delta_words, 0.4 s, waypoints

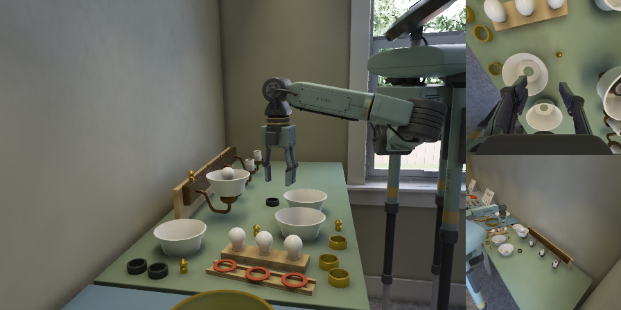R 119 280 981, 0 100 0, -82 0 57, 58. Base. Camera 454, -1 21 98, 100 5 0

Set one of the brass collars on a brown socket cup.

R right 51 down 23 near 143 ccw 4
